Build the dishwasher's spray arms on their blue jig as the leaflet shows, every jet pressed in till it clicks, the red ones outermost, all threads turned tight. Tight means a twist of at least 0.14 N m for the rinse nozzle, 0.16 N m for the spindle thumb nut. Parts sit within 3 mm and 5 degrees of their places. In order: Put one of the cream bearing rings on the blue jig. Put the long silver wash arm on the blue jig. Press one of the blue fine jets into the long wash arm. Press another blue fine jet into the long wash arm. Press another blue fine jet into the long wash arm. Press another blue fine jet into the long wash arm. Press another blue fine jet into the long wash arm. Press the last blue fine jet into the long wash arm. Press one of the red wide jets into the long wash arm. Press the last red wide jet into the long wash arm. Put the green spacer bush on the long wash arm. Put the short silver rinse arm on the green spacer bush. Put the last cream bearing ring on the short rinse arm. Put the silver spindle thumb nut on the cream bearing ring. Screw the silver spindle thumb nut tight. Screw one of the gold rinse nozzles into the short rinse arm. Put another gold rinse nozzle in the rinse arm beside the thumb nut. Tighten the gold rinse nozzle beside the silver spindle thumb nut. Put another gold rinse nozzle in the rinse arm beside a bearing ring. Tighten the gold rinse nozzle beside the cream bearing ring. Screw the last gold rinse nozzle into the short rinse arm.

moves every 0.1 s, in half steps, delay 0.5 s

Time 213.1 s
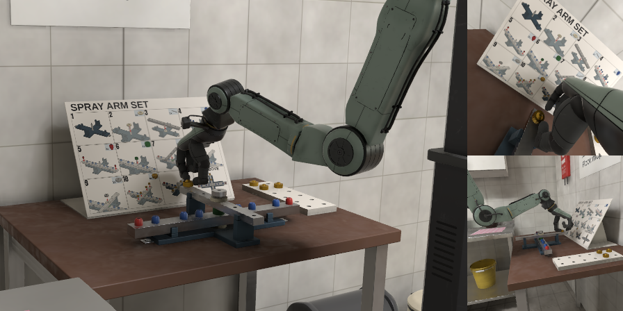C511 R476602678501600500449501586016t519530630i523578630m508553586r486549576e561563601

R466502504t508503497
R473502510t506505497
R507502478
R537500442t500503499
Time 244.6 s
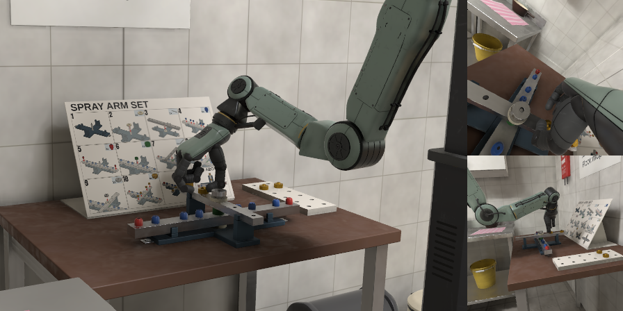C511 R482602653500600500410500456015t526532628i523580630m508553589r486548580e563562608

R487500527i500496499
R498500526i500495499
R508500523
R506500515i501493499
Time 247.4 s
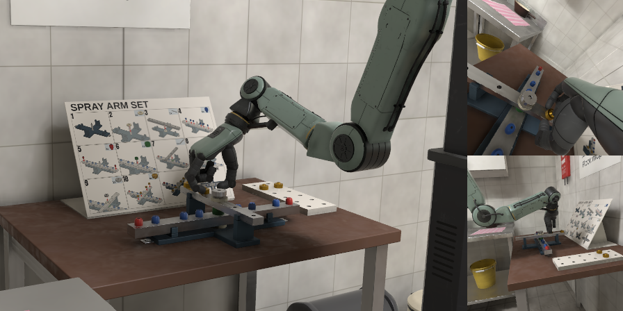C511 R489602656499600500410499456016t521533628i524583632m508553589r486548580e566563608

R508500516i500494498
R476502492
R442502472i501492498
R459500474
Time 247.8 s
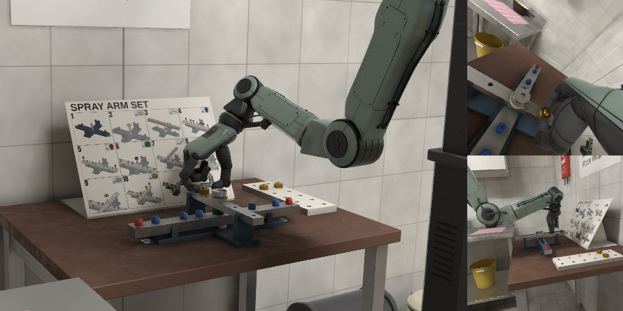C511 R486603660500600500410500456016t522533629i523583631m508553589r486548580e564561611

R495500487i500502501
R515502485t503504499
R517502480t505503499
R513502473t507503499
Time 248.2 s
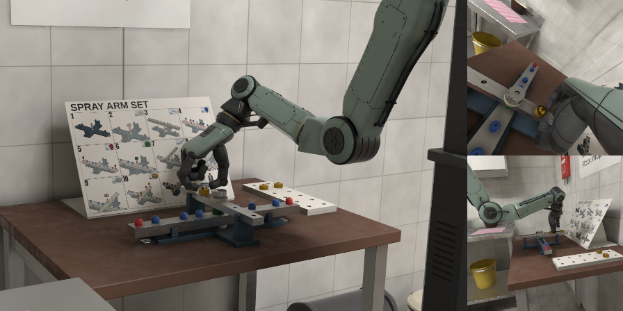C511 R483603661500600500410500457014t522533629i523578629m508553589r486548580e562560613

R506502468t508503498
R492502468t507504497
R490504476t505505497
R522504502t501507496
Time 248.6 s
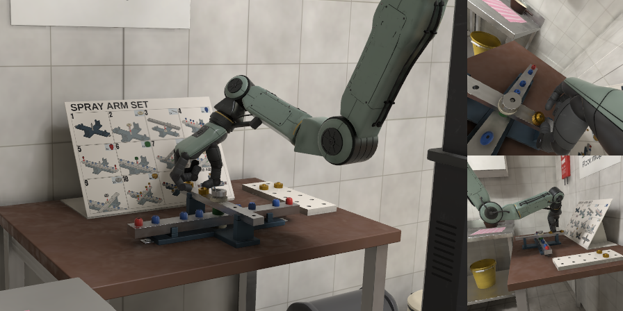C511 R481602659500600501410500456015t517531629i523579630m508553589r486548580e561560612

R559504530t499504498
R544502529t497500500
R507498512t496498501
R487500514t497497502
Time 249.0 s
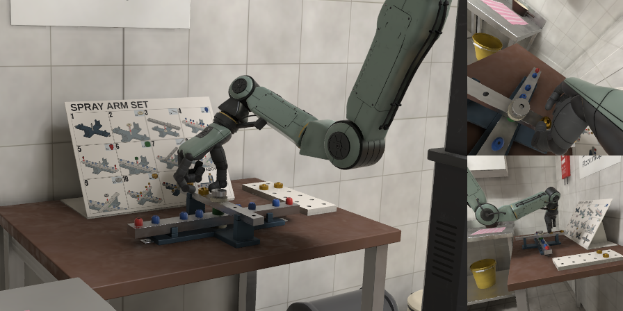C511 R482602653500600500410500456016t526531629i523579630m508553589r486548580e563562609

R481500519
R487500527i499496499
R498500526i499495498
R508500523
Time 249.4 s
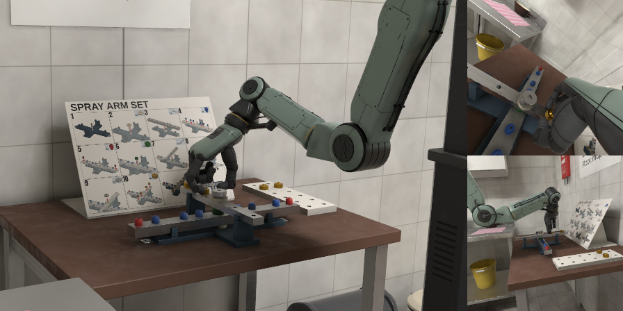C511 R489603656499600500410499456014t525535627i523584632m508553589r486548580e566563608

R506502515i500493498
R474504493
R443504473i501491498
R460500476i500497499
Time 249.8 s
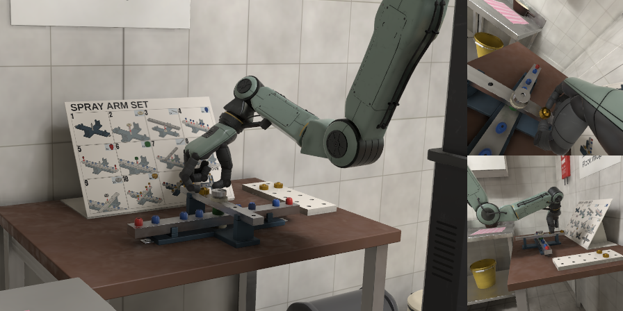C511 R486603660500600500410500456017t522532629i523583631m508553589r486548580e564561611

R495498487i499502501
R513500486t502504498i499503501
R514500479i499503501
R510500472t506502498
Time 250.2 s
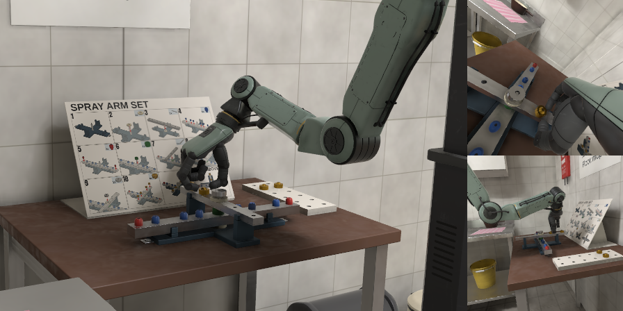C511 R483603661500600500410500457014t522532629i523578630m508553589r486548580e562560613

R507500467t509502498i500501500
R501502463
R498502462t512503497
R513502473t516504496
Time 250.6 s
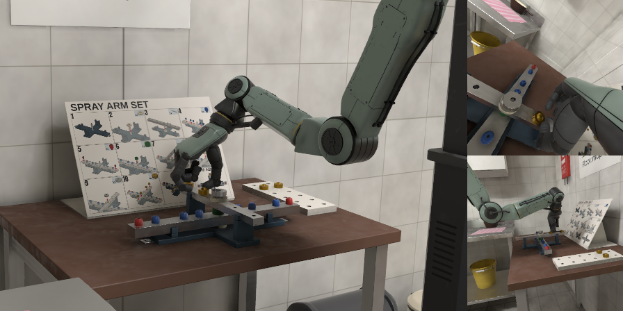C511 R481603659500600501410500456015t517532629i523579630m508553589r486548580e561560612

R529504487t519506495
R518504500t517506495
R497504515t505503498
R493502522t496498502
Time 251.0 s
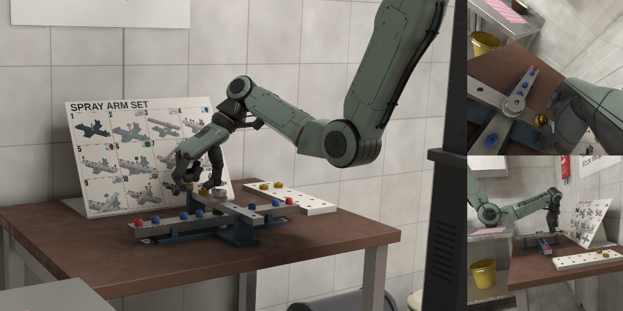C511 R481602657499600501410500456017t511530630i523580631m508553589r486548580e562561610

Rt495497502
R500500504t494497503
Rt496499501
hold
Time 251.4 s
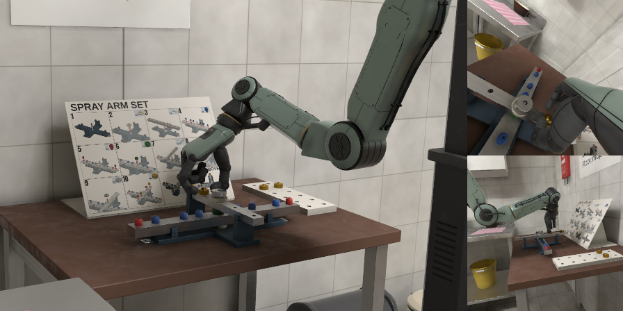C511 R484603655500600500410500456012t530535626i523580630m508553589r486548580e564562609

R499500498
Rt500503500i501497500
Rt500505500i501495500
Ri500495500
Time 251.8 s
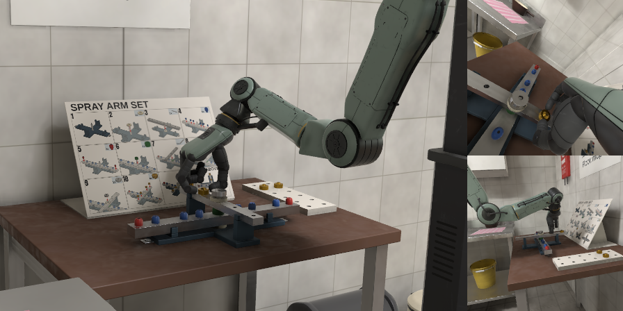C511 R484603658500600500410500456015t524532629i523580630m508553589r486548580e563561611

Rt500498500i500495500
R500500500500502500500t500501499i500497499
Rt501509496i502491495m500500497r500500497
R500500500500504500500t502517493i503486492m500499496r500500496
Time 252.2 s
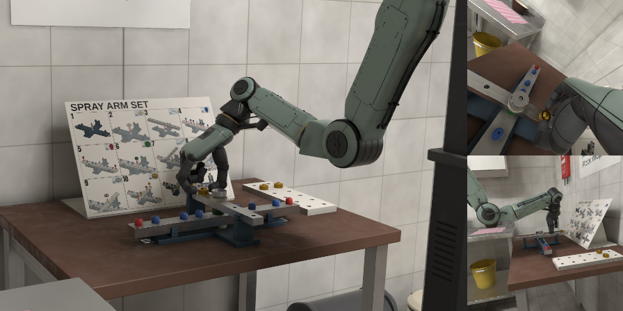C511 R484603658500600500410500456013t522534629i524579631m508553589r486548580e563561610

R500498500500506500500t502518492i503484492
R500498500500514500500t502518492i503483491m500500496r500500497
R500498500500524500500t502519492m500500496r500500497
R501500502500536500500m500500496r500500497
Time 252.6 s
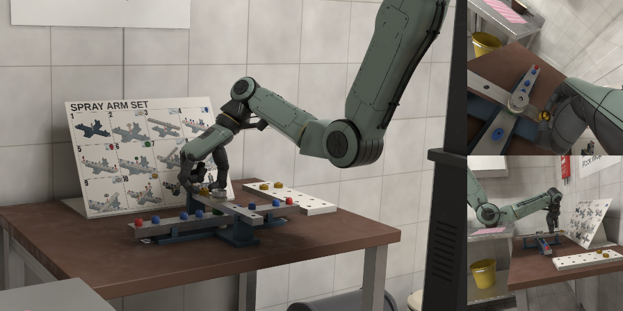C511 R484603658500600500410500457010t522534629i524575631m508553589r486548580e563561610

R501500502500546500500t504519491m500500496r500501497
R501500502500554500500t505519491i503482491m500500496r500501497
R501500502500556500500
R502502499502556499500m500501497r500501497
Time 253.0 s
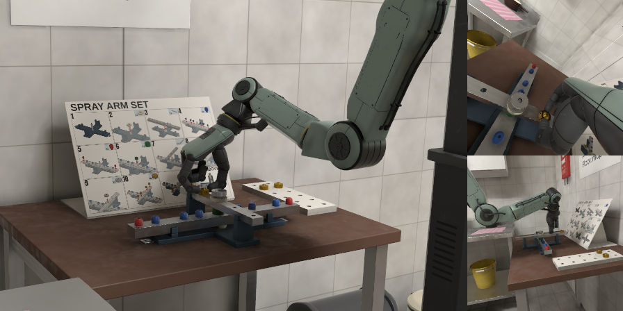C511 R484603658500600500406500465008t521536628i524574630m508552584r486549575e564562609

R502502499502556499500
R502502499500548500500
R502502499500536500500t508519490m500501499r500501498
R501502497502520499500
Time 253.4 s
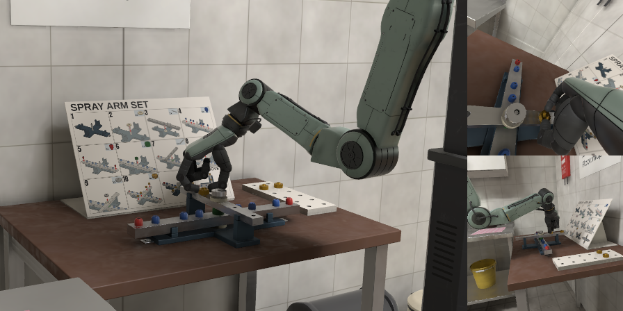C511 R484603658500600499400500500008t518536629i524573630m508552579r486549571e569565602

R501502497502508499500
hold
hold
hold
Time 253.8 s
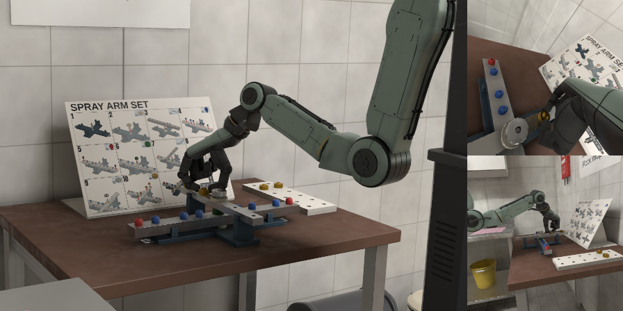C511 R485603658500600499407500537008t517536629i524573630m508553576r486550569e574567594

hold
R501502497500518500500t509519490i503484492r500501500
R501502497500532500500
R500502496499524498500
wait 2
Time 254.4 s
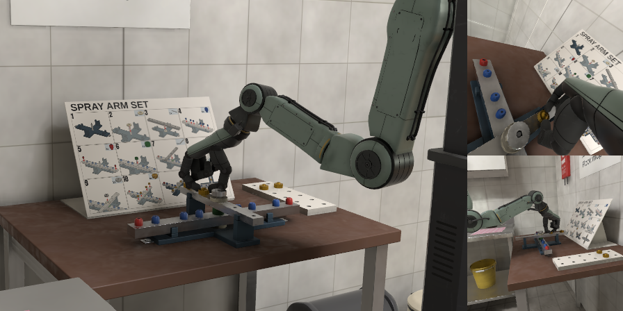C511 R485603658500600500409500542008t518537629i524573630m508554576r486551567e575568593

hold
Rt510520489i503485492
hold
hold
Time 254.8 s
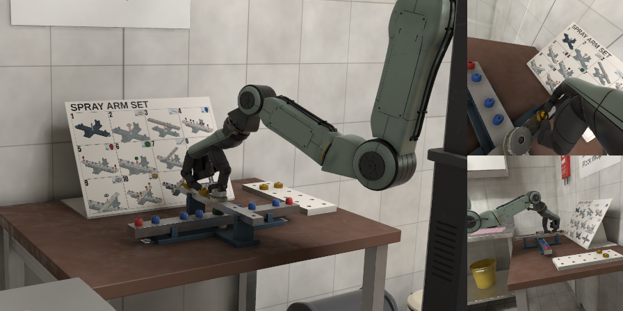C511 R485603659500600500417499556008t518537629i524572630m508554576r486552567e575568591

Rt505510495i501492496
Rt499500500i500499500
Rt500499500i500501500
hold
Rt501498500i500501500
Rt501498500i500501500
Rt501494502i499505500m500500501r500500501
Rt504493500i499508500m500499506r500498505
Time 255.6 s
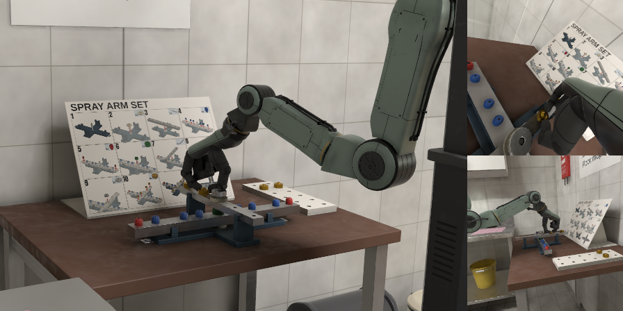C511 R485603659500600500417500556008t517536629i524572630m508554576r486552567e575568591

Rt504496499m500498509r500499506
Rt504501499i500503500m500498509r500499506
Rt502503499m500500507r500499506
Ri500499500r500498505
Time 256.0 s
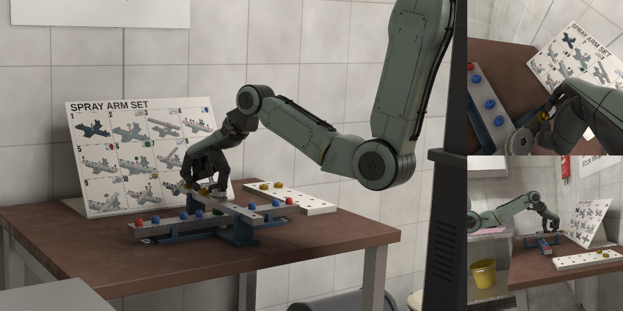C511 R485603658500600500417500556011t517534629i524574631m508554576r486552567e575568591

R501490502m500501503r500498504
R503472505r500499503
R517470527500502500500
R536486560500504500500
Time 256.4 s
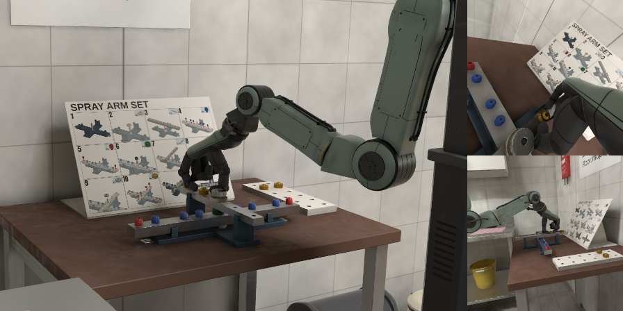C511 R485603658500600500417500556019t521529629i523582631m508552585r486551573e575568591

R550500582500504500500
R556506590500506500500
R557506592500506500500
R555504591500506500500
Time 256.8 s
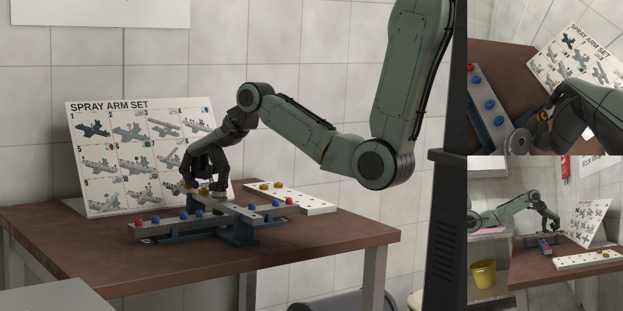C511 R485600658500600500417500556017t522531628i523581631m508553589r486548579e575568591

R555504591502506499500
R555504591502506499500
R557504592502506499500
R557504592502506499500
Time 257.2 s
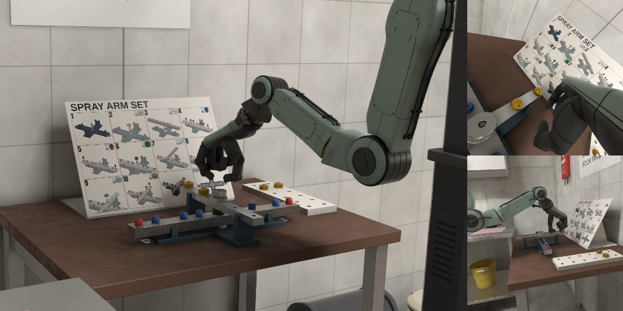C511 R495599674500600500419500559017t522531628i523581631m508553590r486548580e574567597

R556504590502506499500
R556504588502506499500
R556504590502506499500
R555504591500506500500
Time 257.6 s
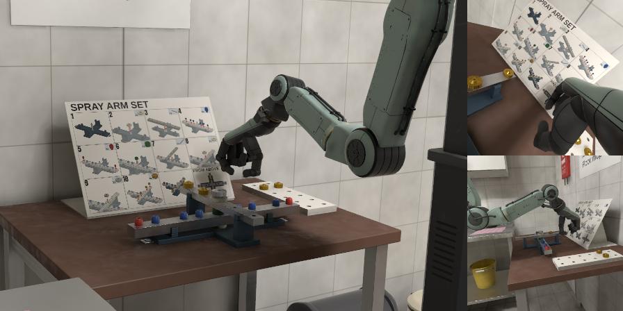C511 R507600695500600499422500562017t522531628i523581631m508553590r486548580e573565607

R556504588502506499500
R554504585502506499500
R543508568
R524514542503504501500
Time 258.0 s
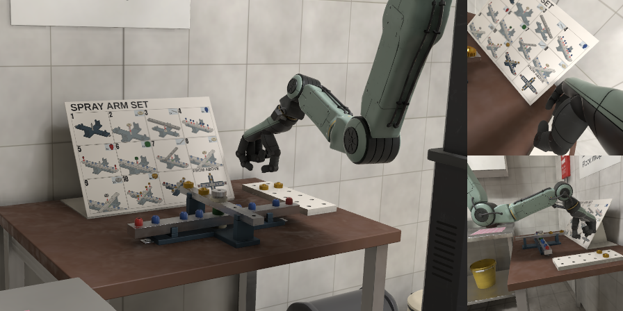C511 R520601715500600500424500565017t522531628i523581631m508553590r486548580e574560619

R509516518
hold
R500500500
hold
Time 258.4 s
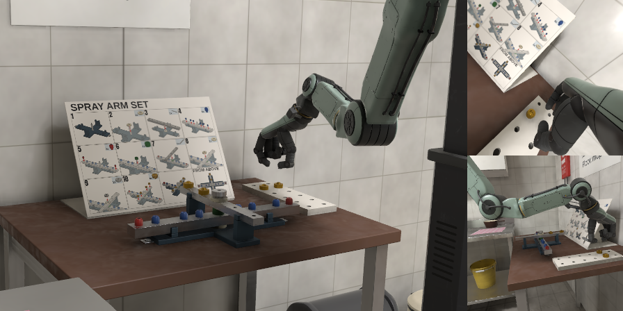C511 R532603734500600499427501569017t522531628i523581631m508553590r486548580e576553634

hold
hold
R498516496
R496534493
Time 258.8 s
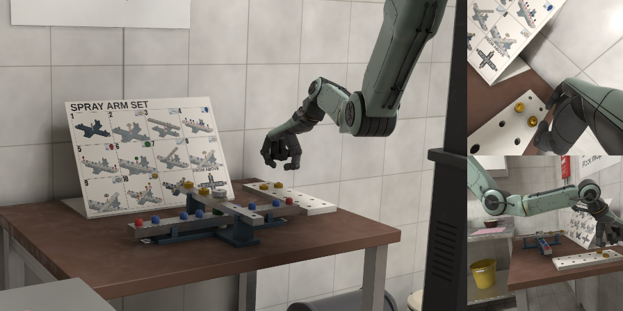C511 R536605741500600500428500570017t522531628i523581631m508553590r486548580e577550639

R496546493
R496544497
R499538498
R500528500
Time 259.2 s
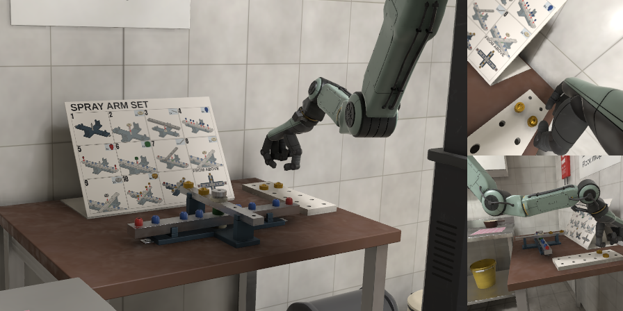C511 R536605740500600500428500570017t522531628i523581631m508553590r486548580e577550638

R502516499
hold
R499500498
hold
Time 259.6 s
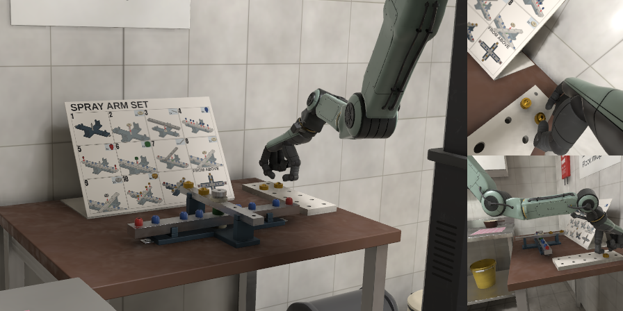C511 R535614739500600500428500570017t522531628i523581631m508553590r486548580e577551638

hold
hold
Rt500503500i500496500
Rt500504500i501495500
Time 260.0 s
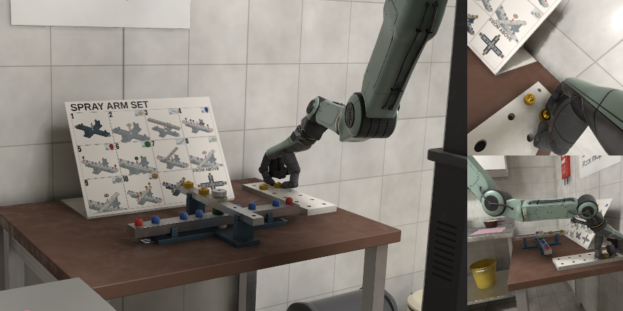C511 R535618739500600500428500570017t522531628i523581631m508553590r486548580e577551638

Rt500504500i501495500
Rt500503500i501495500
Rt500498500i500499500
Rt500501499i500497498m500500499r500500499
Rt501506497i501493496m500499496r500500496
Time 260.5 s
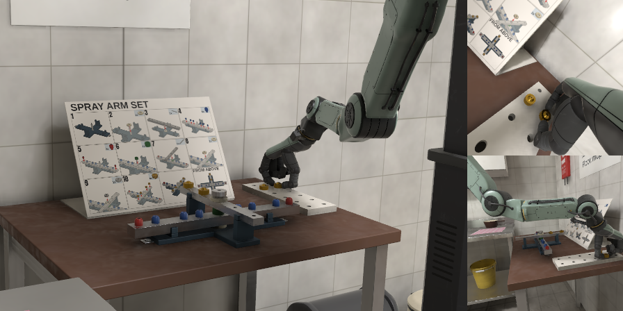C511 R535618739500600500428500570014t522533628i523579631m508553590r486548580e577551638

Rt501510496i501491495
Rt501508497i501492497m500500496r500500496
Rt501509497i502490497m500500496r500500497
Rm500500496r500500497
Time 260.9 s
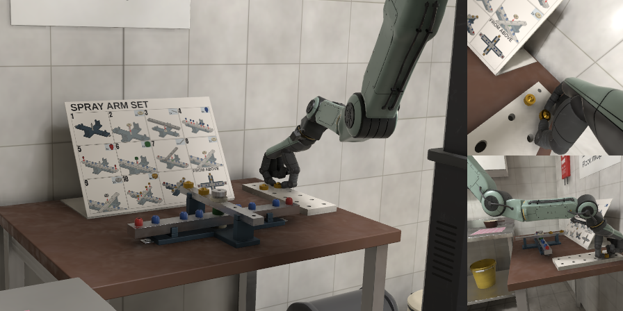C511 R535618739500600500428500570012t522534629i524576631m508553590r486548580e577551638

Rt501509497i502490496m500500496r500501497
Rm500500496r500501497
R500494500
R500482500m500500497r500501497
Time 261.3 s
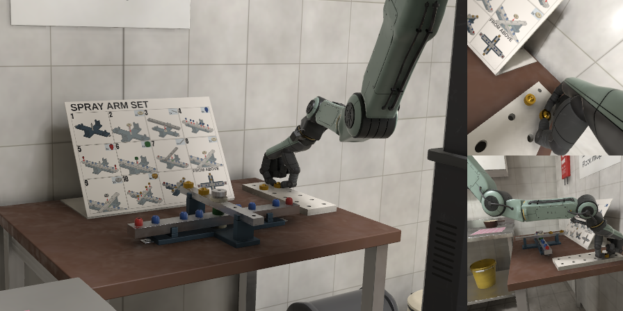C511 R535618739500600500428500570009t522536628i524575630m508552585r486548575e577551638

R500472500
R500466500m500501498r500501498
R500472500r500501498
hold
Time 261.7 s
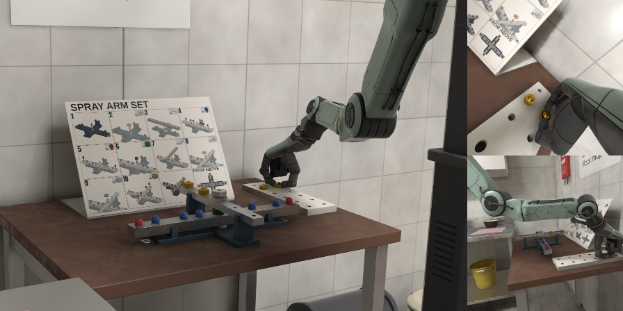C511 R535618739500600500428500570008t522536628i524574631m508552579r486549571e577551638

hold
hold
hold
B496500500
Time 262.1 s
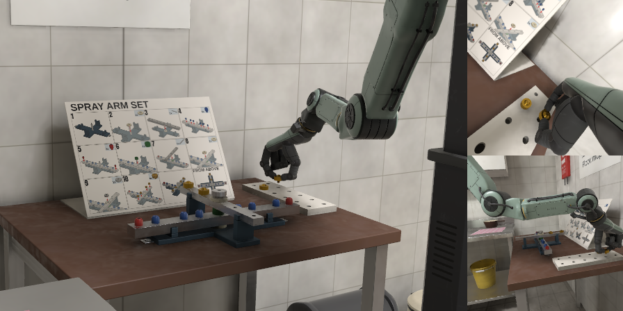C511 R535612739500600500428499570009t522536628i524574631m508553577r486551569e577551637

B486500500
B472500500
B461500500
B456500500
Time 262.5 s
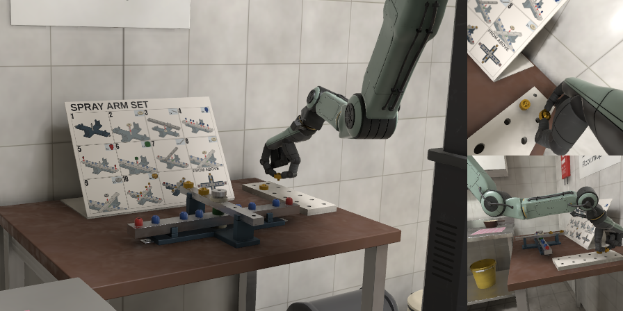C511 R535611739500600500428500570009t522536628i524574631m508553576r486551567e577551637

B459500500
B469500500
B483500500
hold
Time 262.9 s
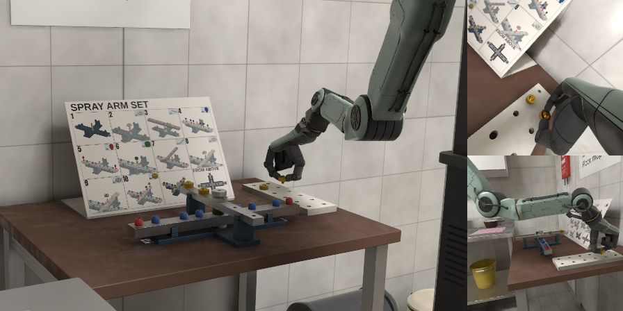C511 R539612733500600499428500570009t522536628i524574631m508553576r486551567e580551632

hold
hold
hold
R501496493500498500500
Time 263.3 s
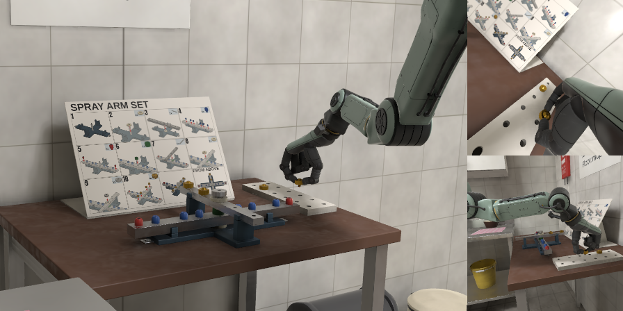C511 R548610718499600501428499570009t522536628i524574631m508553576r486551567e589551617

R492496481500492500500
R480494466500484500500
R470490443500474500500
R464486427500468500500
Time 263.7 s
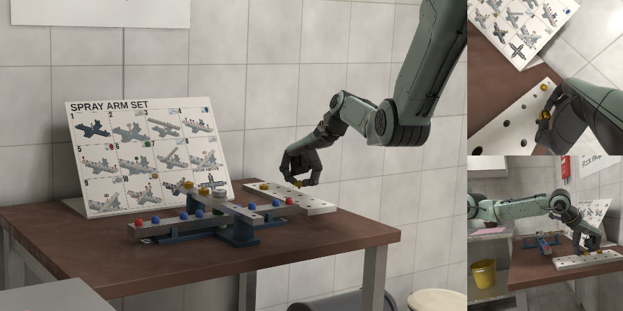C511 R548611719500600500428500570009t522536628i524574631m508553576r486551567e590551616

R458484416500464500500
R457484414498462501500
R456484417498462501500
R458486416497460499500
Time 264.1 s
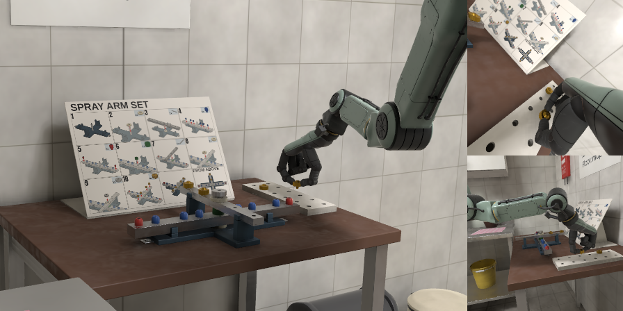C511 R545610713500600500422500563009t522536628i524574631m508553576r486551567e590553614

R457486414497460499500
R457484414498462501500
R457482414496462502500
R455482415497462499500
